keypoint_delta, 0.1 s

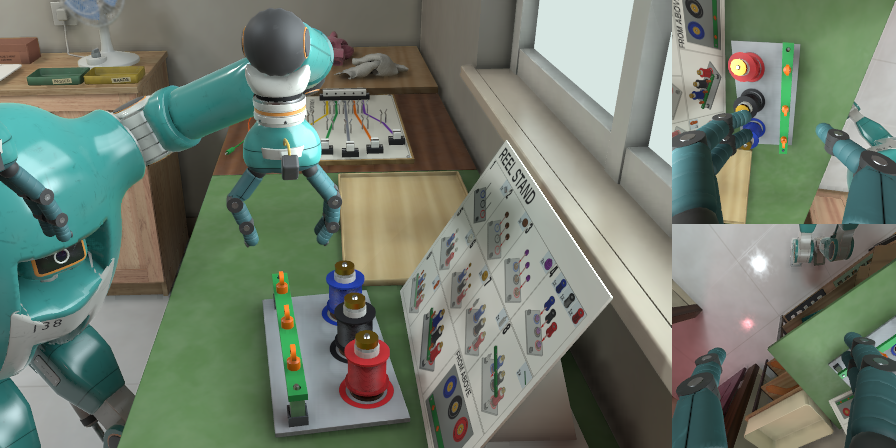R -353 348 617, 0 100 0, 54 0 84, 126, tips 0 -75 146, 12 74 147, -12 74 147. L -67 405 763, 0 100 0, -99 0 -14, 70, tips 0 44 144, 12 -43 145, -12 -43 145. Base. Camera 628, -1 46 89, 100 2 0

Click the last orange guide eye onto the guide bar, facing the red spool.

done
